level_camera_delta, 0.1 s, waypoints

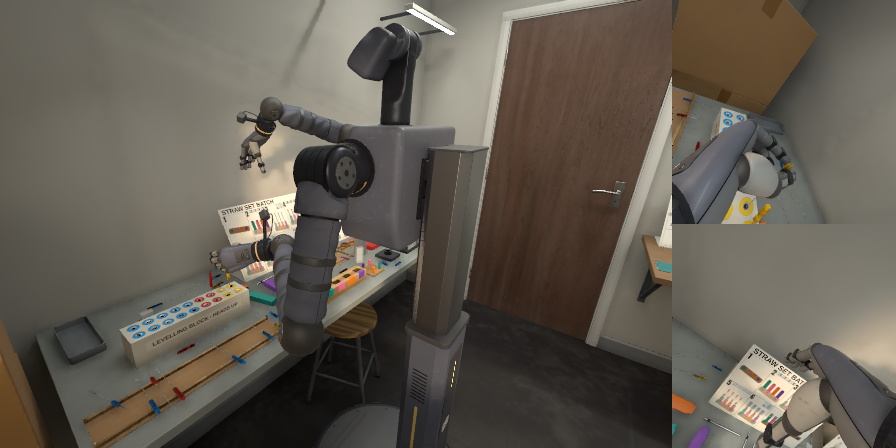R -292 165 1094, 0 100 0, -76 0 65, 96, tips 15 -12 123, 21 106 124, 4 106 125, -13 107 122, -28 104 102. L -362 392 870, -73 29 62, 65 0 76, 0, tips 15 -37 124, 16 -58 126, 7 -44 71, -9 -40 64, -21 -39 58. Base. Camera 603, 0 32 95, 100 -1 0

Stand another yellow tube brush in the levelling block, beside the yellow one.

R500500500 L500521500502499498501t500496499i501503499m500500500r500500500l500500500
